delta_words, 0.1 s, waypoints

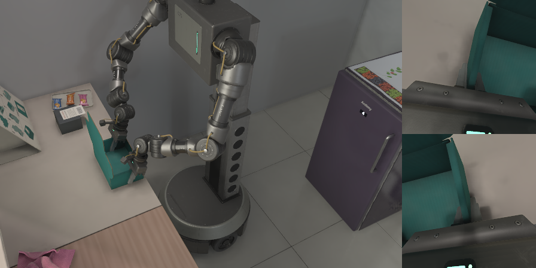R -388 1434 1401, -37 91 -20, -48 0 88, 9. L -275 1433 1201, -36 91 -21, -49 0 87, 10. Base. Camera 1457, 2 69 73, 100 -3 0

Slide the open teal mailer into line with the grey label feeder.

R left 39 down 1 near 13 tipaway 0 close 9 L left 42 down 3 near 14 tipaway 0 close 1 B500500500
